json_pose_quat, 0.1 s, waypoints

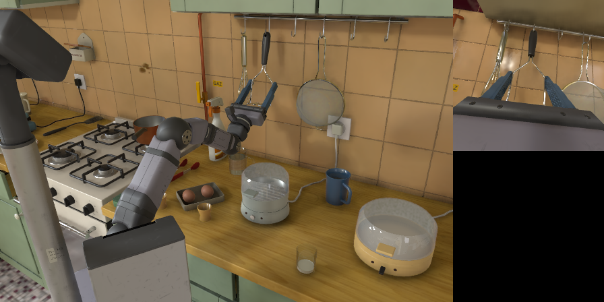R 442 -607 352, 45 -72 53, -85 -53 0, 88. Camera -719 68 734, 82 -37 -43, -43 -90 -4
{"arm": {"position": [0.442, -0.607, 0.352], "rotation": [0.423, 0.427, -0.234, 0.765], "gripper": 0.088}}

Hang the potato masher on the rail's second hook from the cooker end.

{"arm": {"position": [0.453, -0.624, 0.344], "rotation": [0.432, 0.391, -0.217, 0.784], "gripper": 0.078}}
